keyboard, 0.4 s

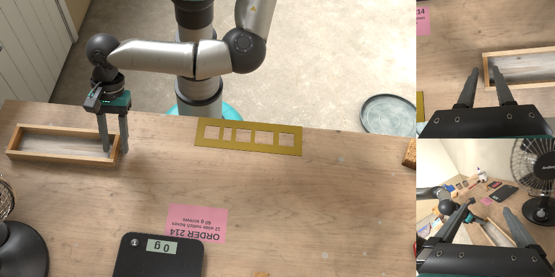R -423 560 506, 80 28 -53, -60 43 -68, 80. L -224 803 477, -4 91 -41, -99 0 11, 32. Camera 834, -2 85 53, 100 2 0

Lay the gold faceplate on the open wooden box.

L> d25 r54 s2
